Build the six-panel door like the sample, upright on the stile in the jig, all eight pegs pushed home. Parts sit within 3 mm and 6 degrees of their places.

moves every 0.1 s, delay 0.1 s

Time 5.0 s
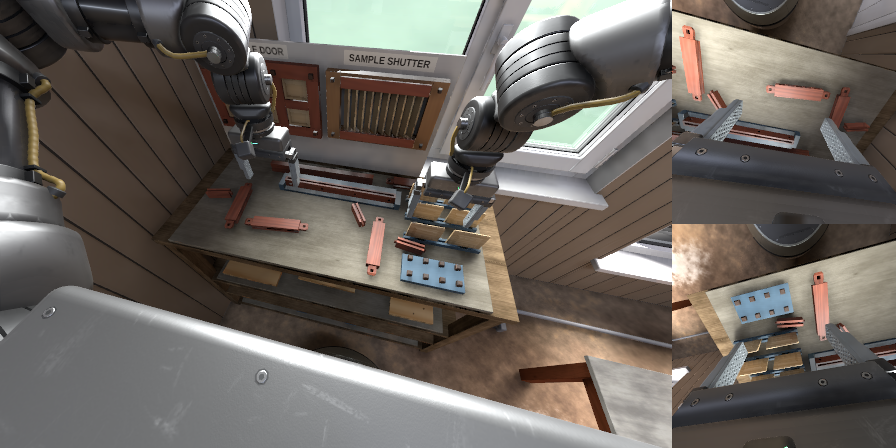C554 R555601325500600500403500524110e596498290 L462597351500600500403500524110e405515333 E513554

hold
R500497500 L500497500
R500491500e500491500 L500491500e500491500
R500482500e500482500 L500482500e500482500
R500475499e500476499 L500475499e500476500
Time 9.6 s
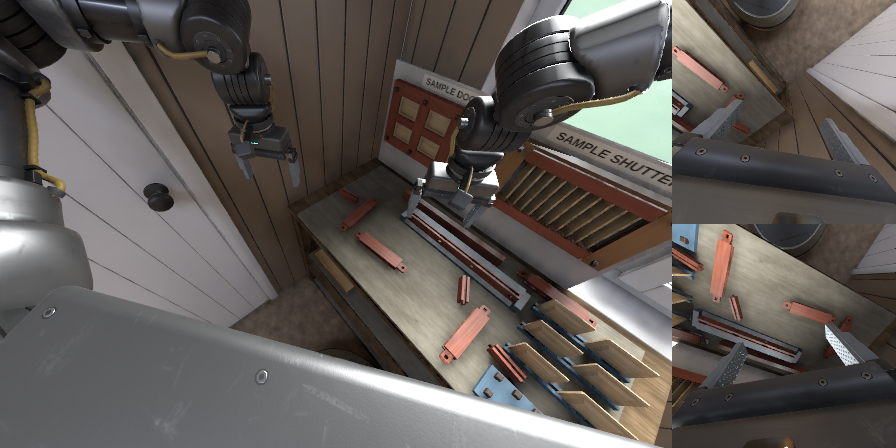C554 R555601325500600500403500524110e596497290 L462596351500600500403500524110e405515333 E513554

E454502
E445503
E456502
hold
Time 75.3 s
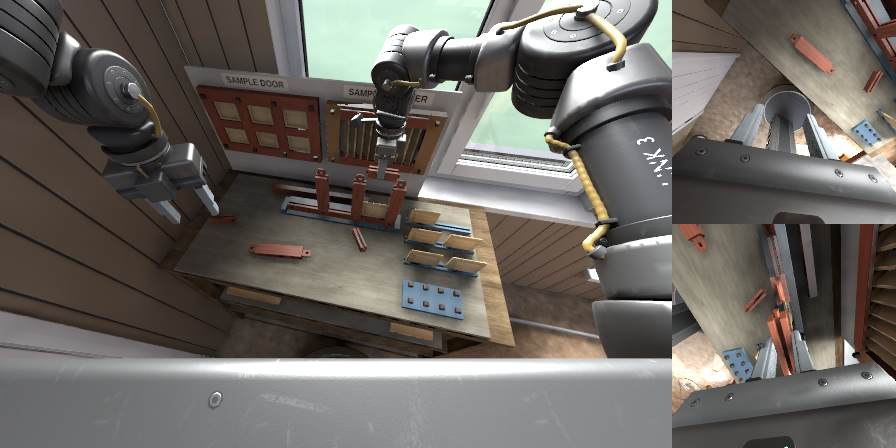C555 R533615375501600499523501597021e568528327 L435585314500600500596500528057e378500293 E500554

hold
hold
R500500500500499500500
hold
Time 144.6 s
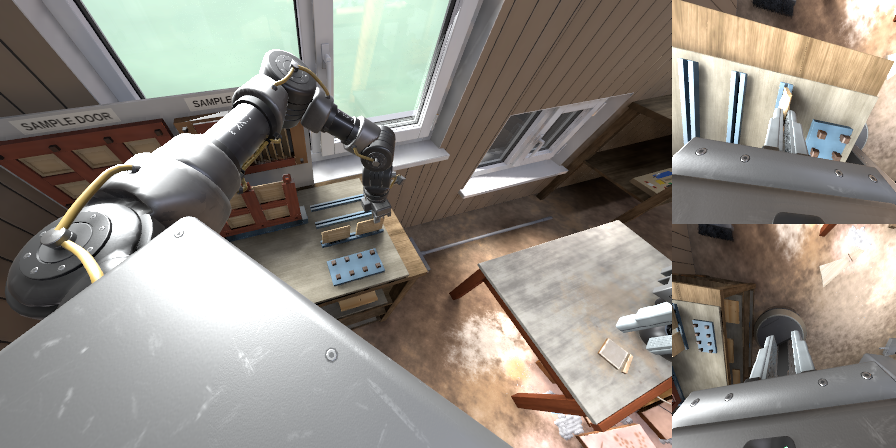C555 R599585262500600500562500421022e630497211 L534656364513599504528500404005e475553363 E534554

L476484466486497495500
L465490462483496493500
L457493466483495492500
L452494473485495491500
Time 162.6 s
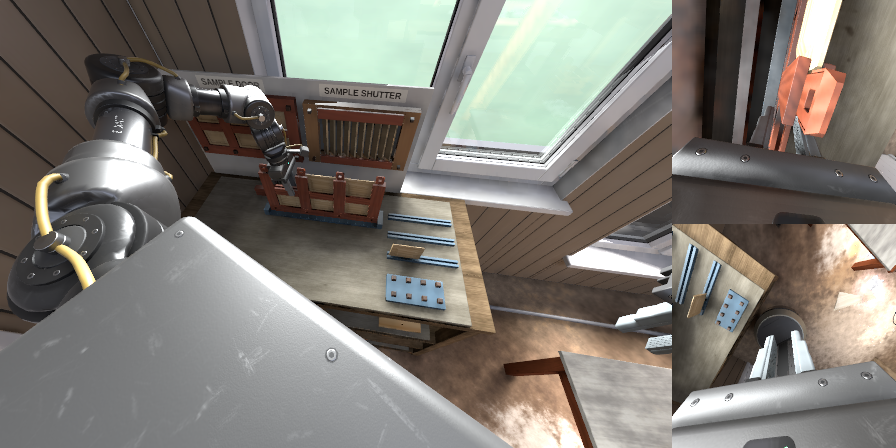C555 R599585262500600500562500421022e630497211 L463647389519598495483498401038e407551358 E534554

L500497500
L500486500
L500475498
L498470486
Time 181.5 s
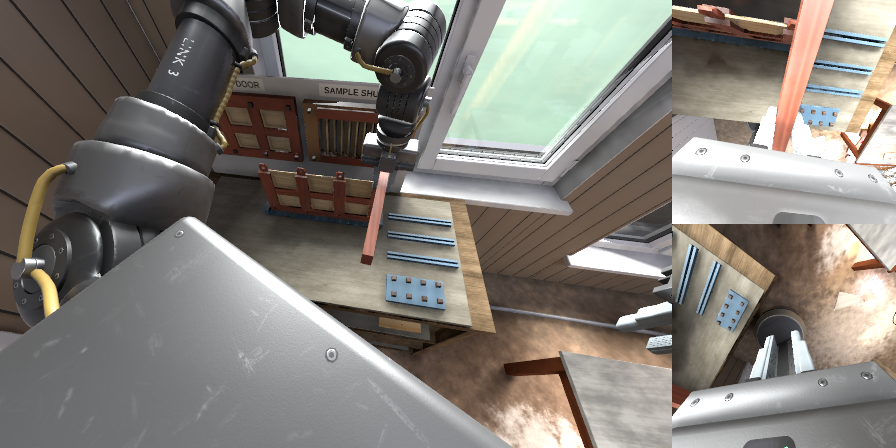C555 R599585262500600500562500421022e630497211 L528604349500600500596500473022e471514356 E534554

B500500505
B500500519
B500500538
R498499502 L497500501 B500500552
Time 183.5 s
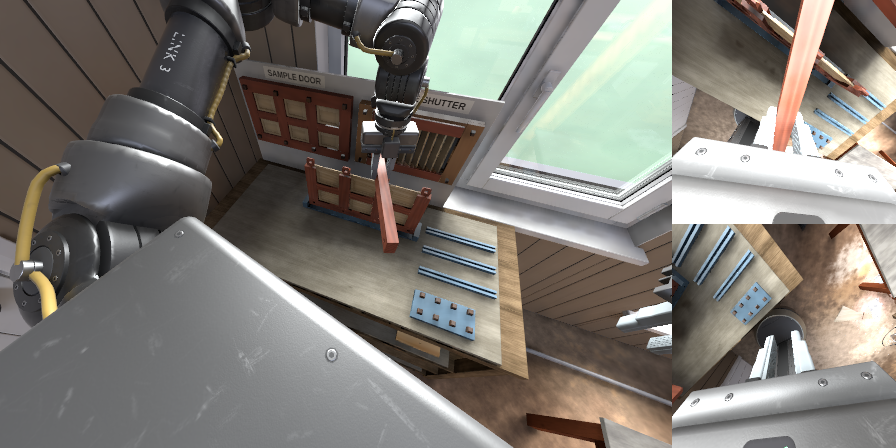C555 R599585262500600500562500421022e630497211 L527599356500600499600500501022e468512356 E534554

L497500516501481500500
L497502516500481500500
L497503516500481500500
L497504516500482500500
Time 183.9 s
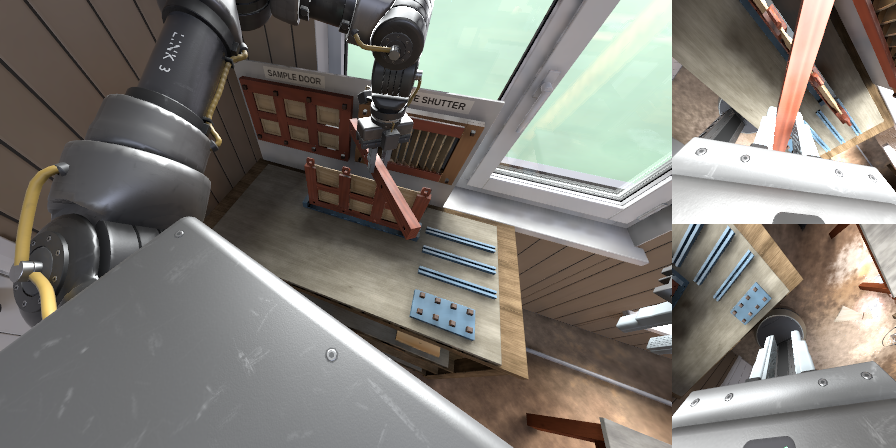C555 R599585262500600500562500421022e630497211 L526599363500600499596500528022e467512356 E534554

L497504516501482500500
L497505516501481500500
L497505515500481500500
L497506515500481500500
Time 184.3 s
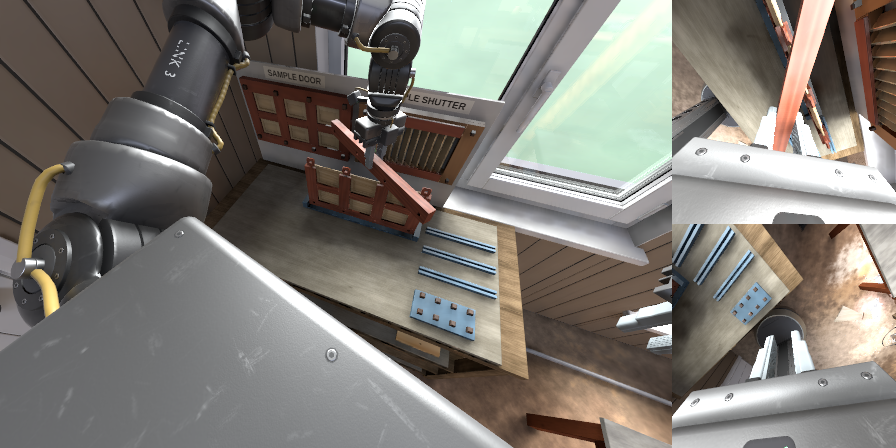C555 R599585262500600500562500421022e630497211 L525602369500600500585500553022e466515358 E534554

L497507515500482500500
L497508514500482500500
L497509513500482500500
L497509512501481500500e501508503
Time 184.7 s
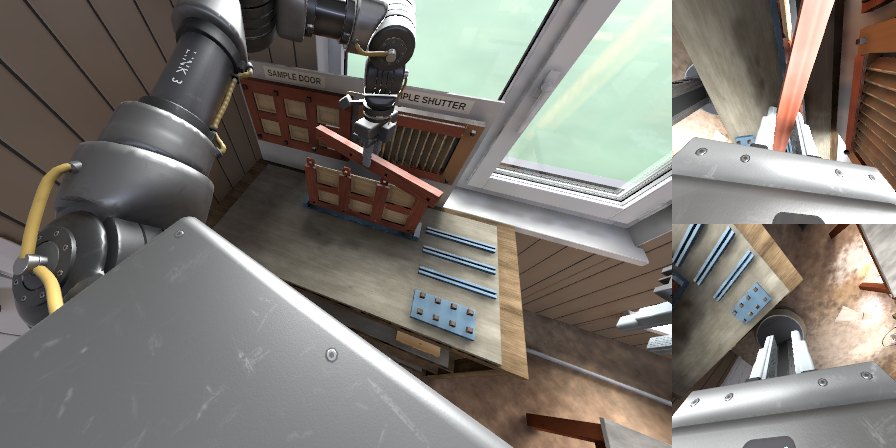C555 R599585262500600500562500421022e630497211 L524606376500600500565500576022e466520360 E534554

L498509512501481500500e502507502
L498510510500484500500e502507502
L499510508500486500500
L499512506500489500500
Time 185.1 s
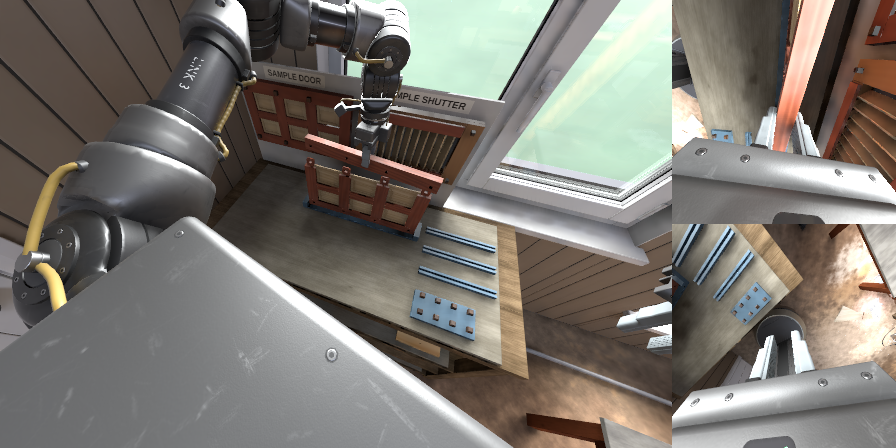C555 R599585262500600500562500421022e630497211 L523610381500600500544500590022e467523361 E534554

L499513504500493500500
L499508502
L500502500500499500500
hold
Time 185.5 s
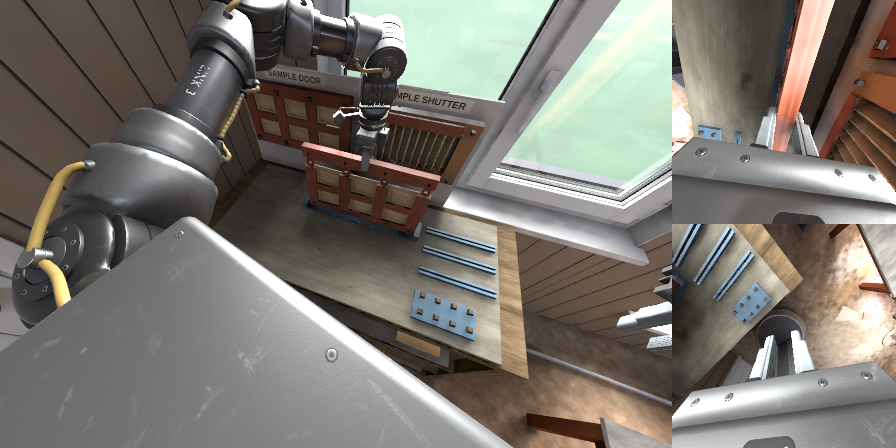C555 R599585262500600500562500421022e630497211 L523614382500600500538500592022e468526361 E534554

hold
L500499500
hold
hold
hold
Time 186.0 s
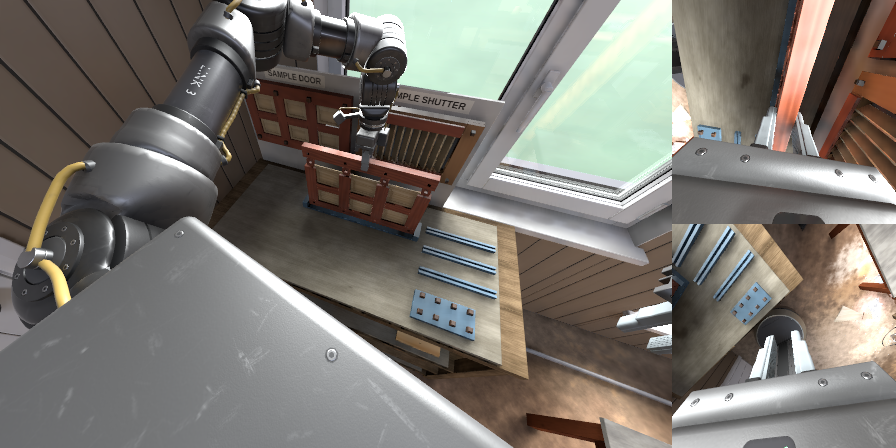C555 R599585262500600500562500421022e630497211 L523614382500600500538500592022e468526361 E534554

L500499499
L500500499501499499500
L500503499
L500506499
L500507500
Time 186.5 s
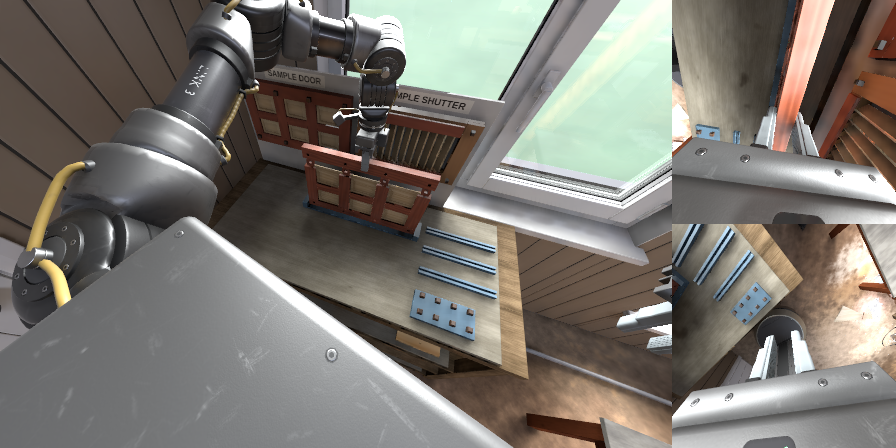C555 R599585262500600500562500421022e630497211 L523614382501600501537499593022e467527362 E534554

L500507500
L500509500
L499511499
L499512500
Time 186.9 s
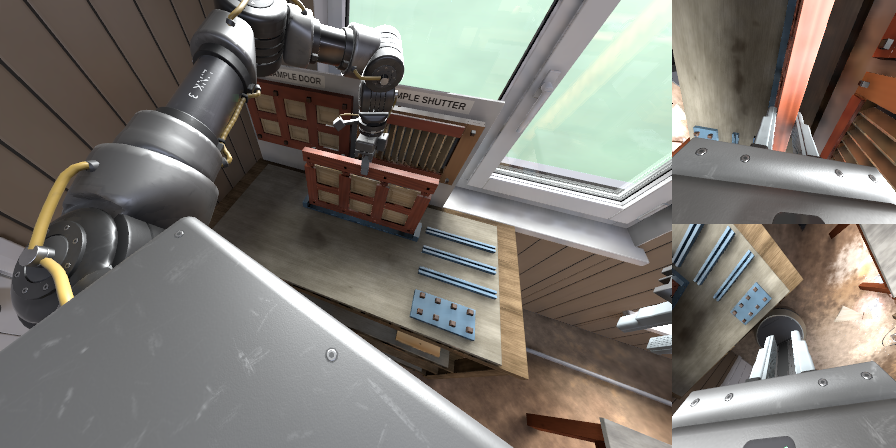C555 R599585262500600500562500421022e630497211 L523619382501600501537499593022e467530363 E534554

L500511500
L500508500
hold
hold
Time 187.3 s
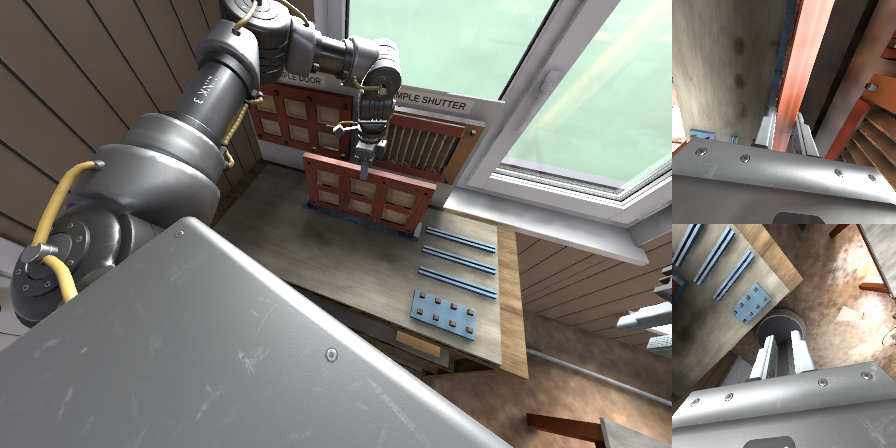C555 R599585262500600500562500421022e630497211 L523622382501600500537499593022e468532363 E534554

L499501500500500500516
hold
hold
hold
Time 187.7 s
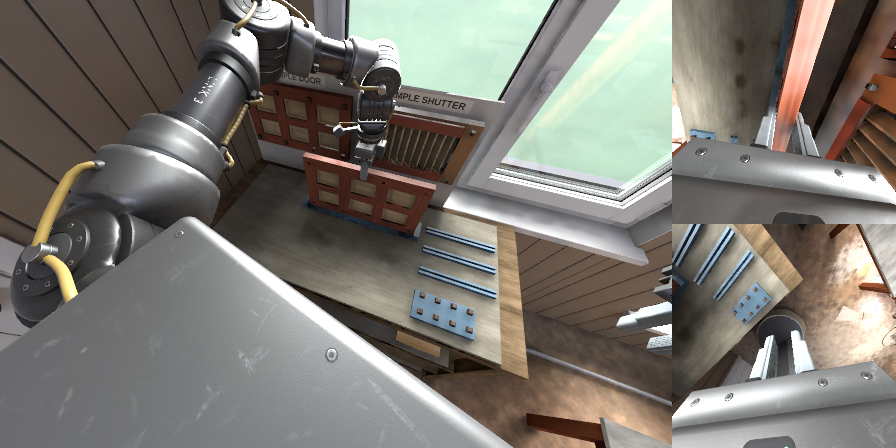C555 R599585262500600500562500421022e630497211 L523623382501600500537499593036e467532363 E534554

hold
hold
R498497502500498501520 L500493500
R494491506500494502500 L500481500
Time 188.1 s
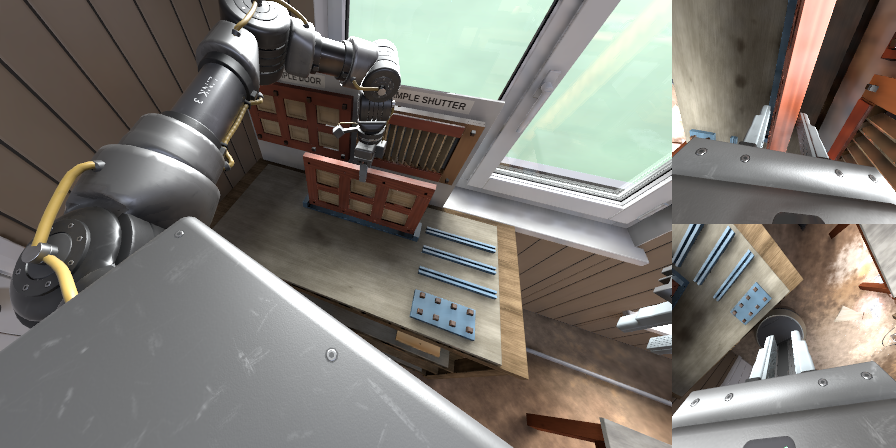C555 R599585262500600500562500422022e630497211 L523623382501600500537499593038e467532363 E534554

R490488512500490504500 L502473492500501499490
R487490518500486506500 L504474478500503498500
R485493524500484507500 L509485466500506496500e492488498
R486497528501482507500 L517503458499508494500e495500501
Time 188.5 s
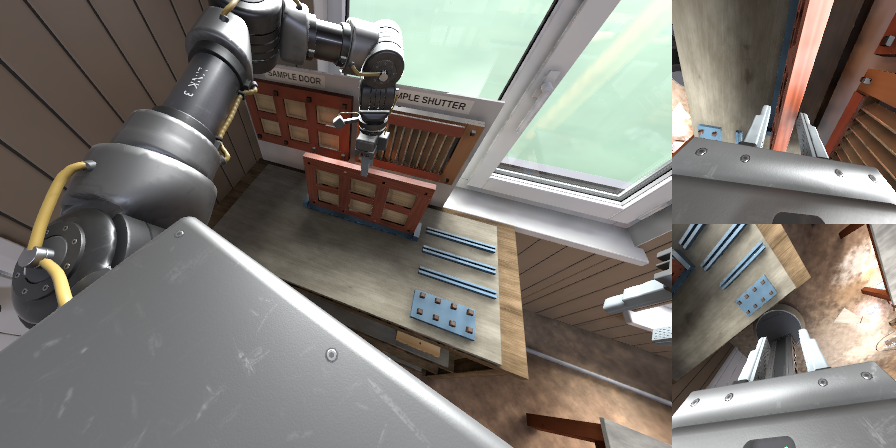C555 R596581267495600499572503430042e629496213 L523614378502600501539499592033e465527362 E534554

R487499531502482506500 L523519455498509492500e500514504
R487501532502482506500 L526529457498508491500e505522505
R487503533503482506500 L527532460497507490500e507526505
R488504533504482506500 L527534461496506490500e508531505
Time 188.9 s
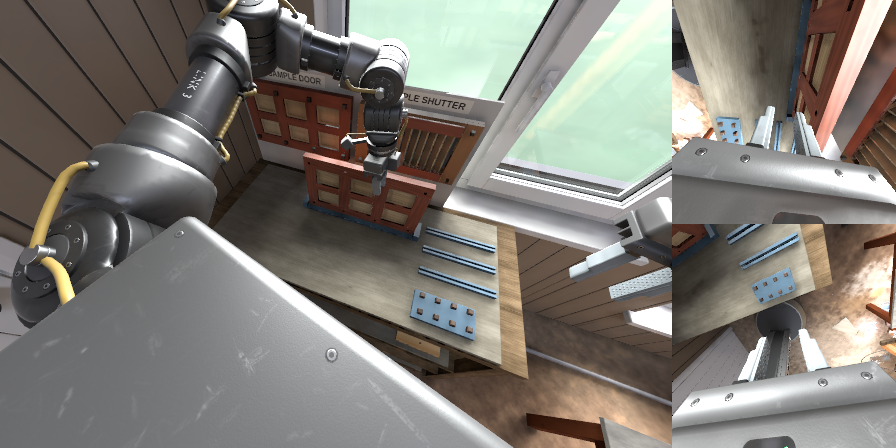C555 R590580279486599499587512452042e627497224 L532619360512599499549495587028e465531363 E534554

R489505533505483506500 L526534461496504489500e508533504
R489506534506483505500 L527534459495503488500e507534503
R489507534506482505500 L527531457494502487500
R489508534506482505500 L525529457494501487500
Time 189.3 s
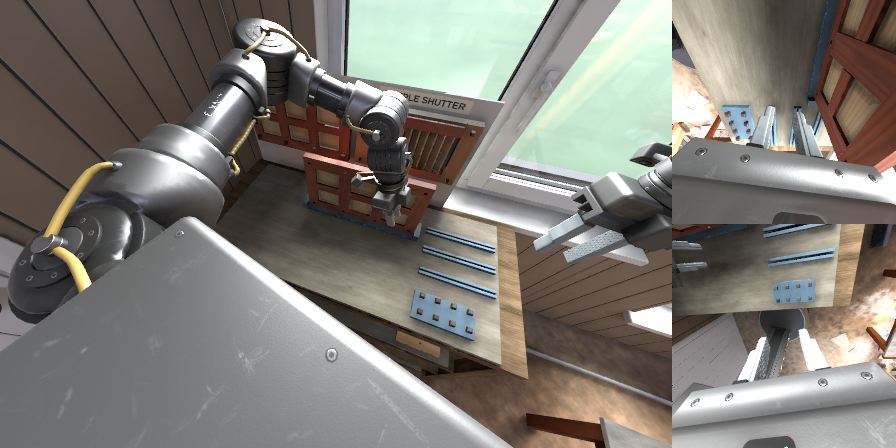C555 R585582293478598500595521476042e624499235 L543633343527596491554492584028e469544365 E534554

R489509535507483504500 L525527456493500487500
R489510535508483504500 L525527453492498487500
R489510535508483504500 L524525454491496486500
R489511534508483503500e487508525 L523524454489494486500e500550492
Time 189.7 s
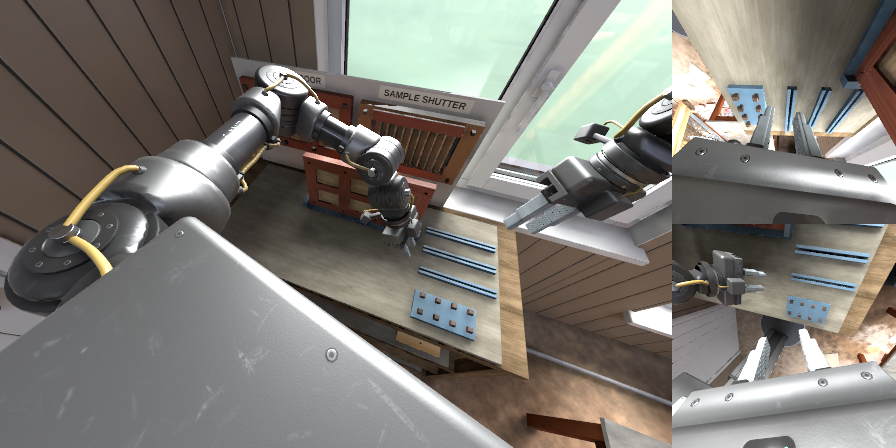C555 R581586308471596503596528503042e620504246 L553645324544588482552491585028e472561364 E534554

R488512534508483503500 L521523458489493487500e498549490
R488512534509483503500 L518522465489492489500e496547488
R489512534509483502500 L513522475491493491500e494542488
R489513534510483502500 L509521485494494494500
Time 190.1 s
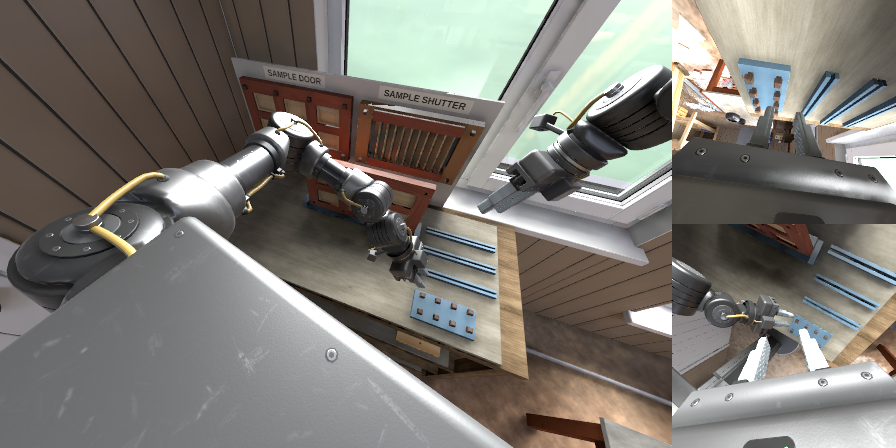C555 R576591322466594506590531531042e615508256 L562655307560576474543496590028e472581360 E534554

R488513533510484502500 L505517494497496497500
R488513532510484501500
R487514532510484501500 L501502500
R486514532510484501500
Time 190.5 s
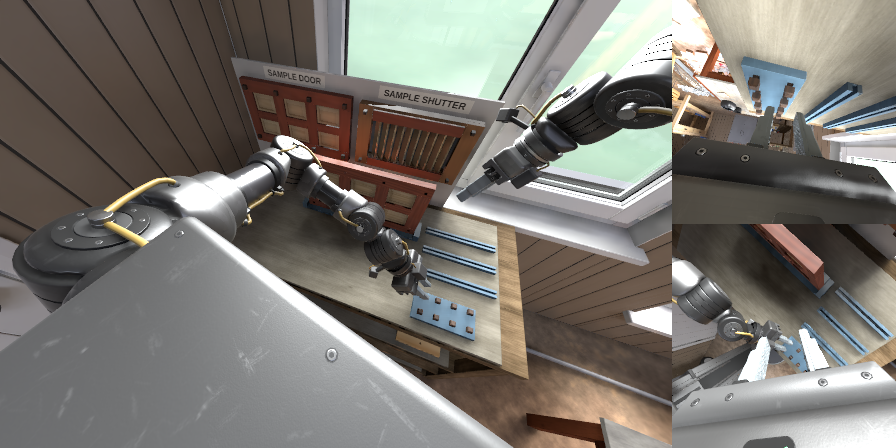C555 R571597338462592510577526559042e606516269 L564661303566571474537500593028e471590357 E534554

R486514532510484501500
R486514532511484501500
R486515531511484501500
R485515531511485500500
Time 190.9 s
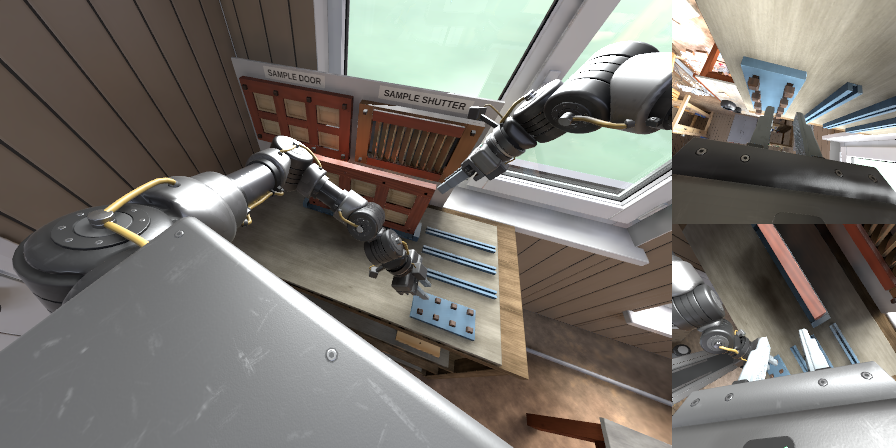C555 R566603350458590513562518576042e600522275 L565661303566571474537500593028e471590357 E534554

R485516529511486500500
R485516527510487500500
R487515523508489500500
R489513519506492500500
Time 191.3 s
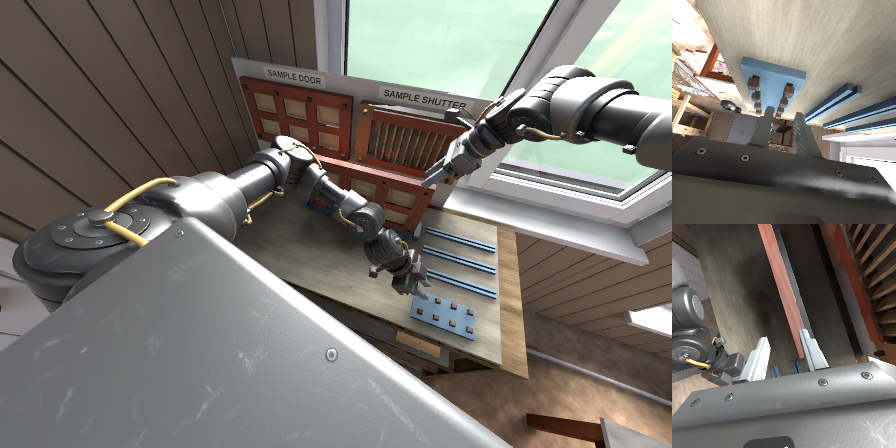C555 R560609362455588517545506589042e591531283 L565661303566571474537500593028e471590357 E534554

R492510512504496500500
R496505505
R500500501501500500500
R500500499
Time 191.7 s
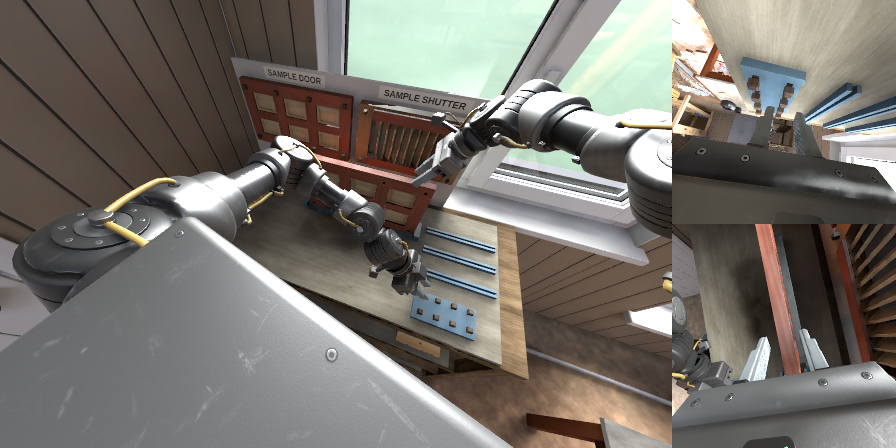C555 R557613368454587518538500593042e585538286 L565661303566571474537500593028e471590357 E534554

R500500499
R498503501 L500505500
R496509502 L500513501
R493514503 L499518500
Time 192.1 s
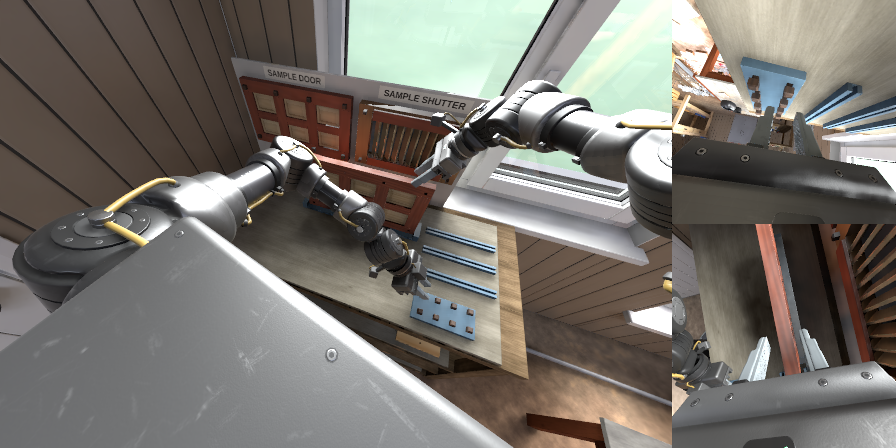C555 R556614368454587519537500593042e585538287 L565662303566571474537500593028e471591357 E534554

R492515503 L500519500
R492514503 L500514500500501499500
R493514502 L500507500
R495510502 L500501500500500500500
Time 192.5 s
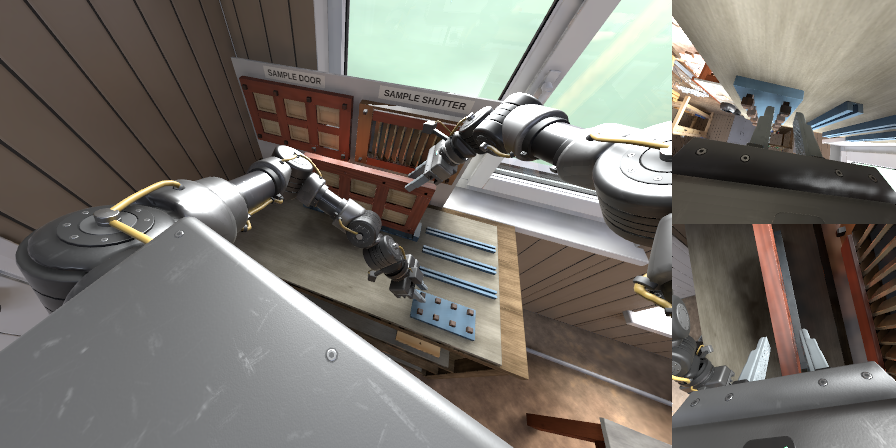C555 R553620369453587518537500593042e582544289 L565669303566570473538500592028e470596354 E534554

L500500500
hold
R500500500
R500500500500500500460 L500500500500500500472
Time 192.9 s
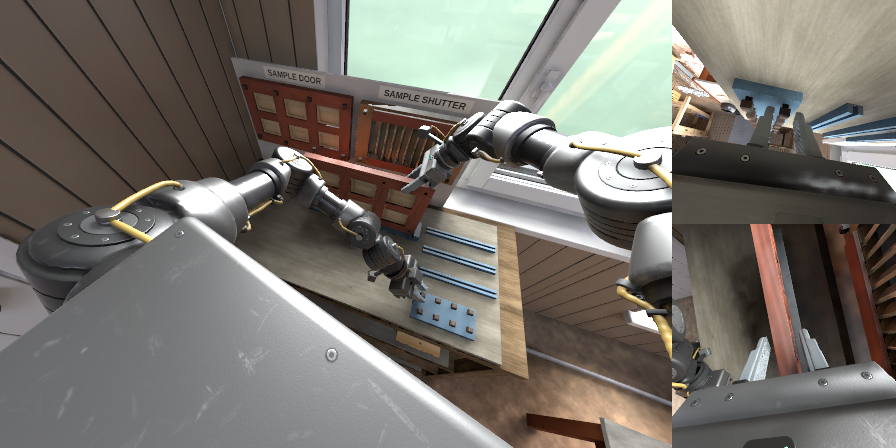C555 R552622370454587518537500593042e581545289 L565669303566570473538500593028e470596354 E534554

R500500500499500500460
R500499500500500500460
R500500500500500500500
hold
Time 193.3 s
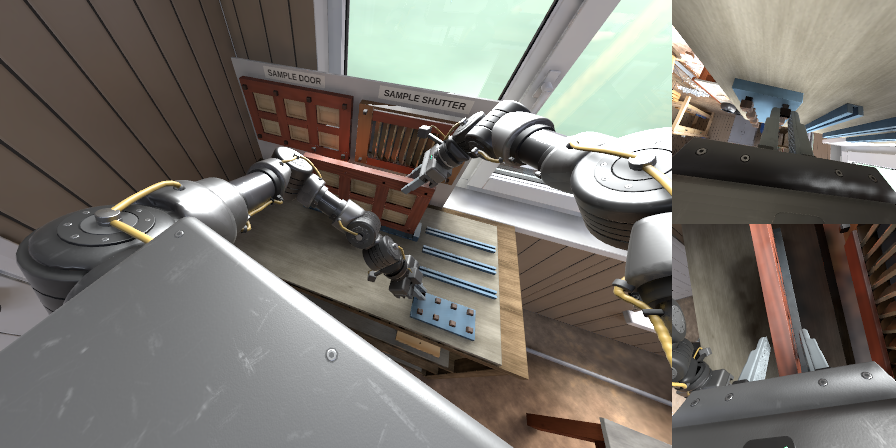C555 R552622370454587518538501593042e580545289 L565669303566570473538500593013e470596354 E534554

hold
R499500499500500500473
hold
hold
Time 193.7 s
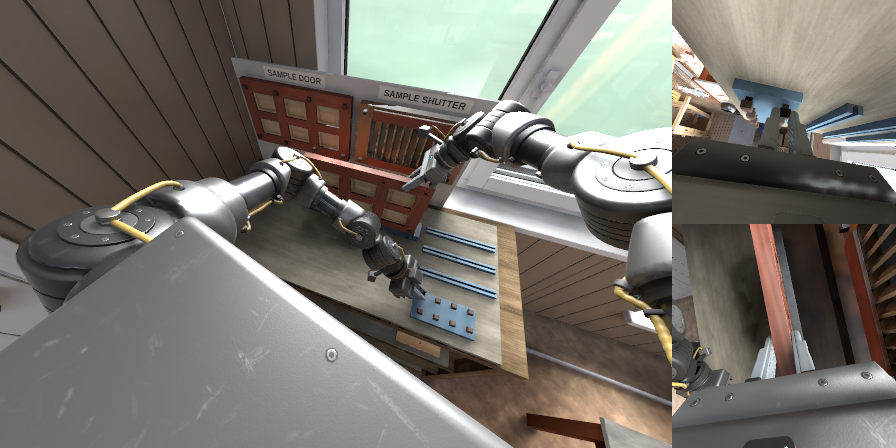C555 R552622370454587518538501593022e581545289 L565669303566570473538500593013e470596354 E534554

R500500500
hold
hold
hold
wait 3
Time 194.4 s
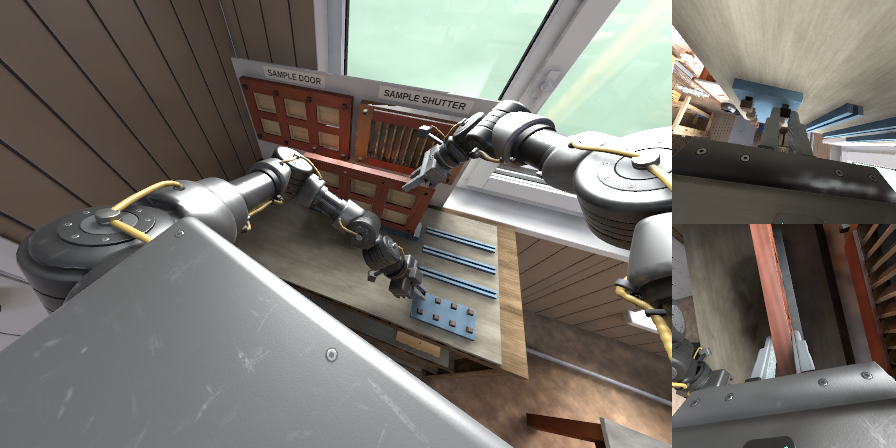C555 R552622370454587518538501593022e581545289 L565669303566570473538500593013e470596354 E534554

hold
L499500500
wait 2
R500501500 L499487501
R500503500 L496476504501501500500
R500504500 L487476513507503500500e492476513
